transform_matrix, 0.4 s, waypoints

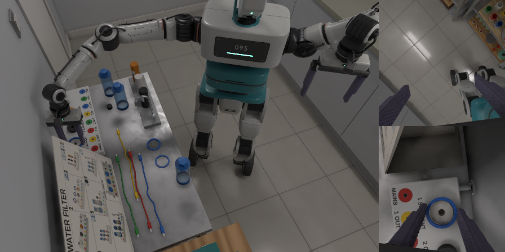R 499 -626 915, 16 4 -99, 29 -96 1, 61. L 325 297 1228, 0 0 -100, 0 -100 0, 128. Base. Camera 1058 -17 1962, -57 -11 -81, -20 98 0
right matrix: 0.943 0.289 0.164 0.499 0.287 -0.957 0.036 -0.626 0.168 0.013 -0.986 0.915; gripper: 0.061
left matrix: 1.000 0.000 0.000 0.325 0.000 -1.000 0.000 0.297 0.000 0.000 -1.000 1.228; gripper: 0.128
base: 0.000 0.000 0.000

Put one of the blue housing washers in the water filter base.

right matrix: 0.945 0.281 0.167 0.499 0.278 -0.960 0.043 -0.626 0.172 0.006 -0.985 0.901; gripper: 0.055
